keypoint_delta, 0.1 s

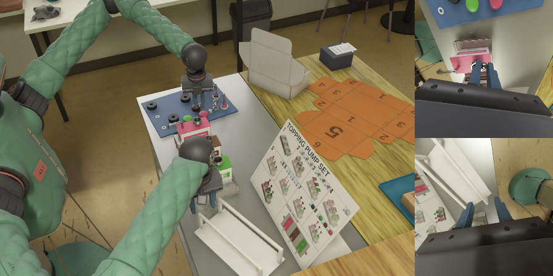R -66 881 676, 0 100 0, -95 0 -32, 46. L -84 899 1167, 1 100 1, 100 -1 2, 14. Camera 1082, -4 68 74, 100 6 0

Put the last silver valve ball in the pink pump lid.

R501500500 L491523472493501498502500500
